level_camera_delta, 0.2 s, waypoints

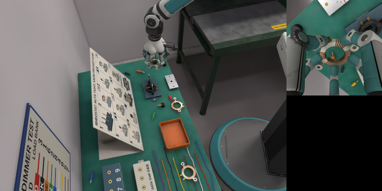R 6 771 822, 0 100 0, -98 0 -21, 49, tips 0 -30 146, 29 -10 146, 20 27 146, -20 27 146, -29 -10 146. Camera 884, -6 78 62, 100 7 0

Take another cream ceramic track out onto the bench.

R515557550501500500486t500510495i484506493m490487493r509488494l515506493
